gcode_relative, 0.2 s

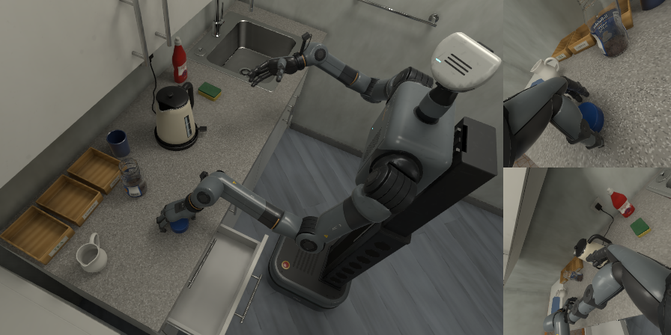R 539 -99 1239, 13 99 -8, 89 -15 -42, 96, tips 17 -13 122, 29 106 124, 6 107 125, -18 107 121. L 607 392 937, -3 0 -100, -81 -59 2, 84, tips 17 3 123, 28 -98 125, 6 -98 125, -17 -97 121. Camera 301 746 1950, 14 -55 -82, -90 -41 12

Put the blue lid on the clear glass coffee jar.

T2 G91 G1 X0.5 Y0.3 Z-0.9 A0.0 B0.0 C0.0 S83.5
T2 M100 (thumb) 0.1 -1.0 0.0
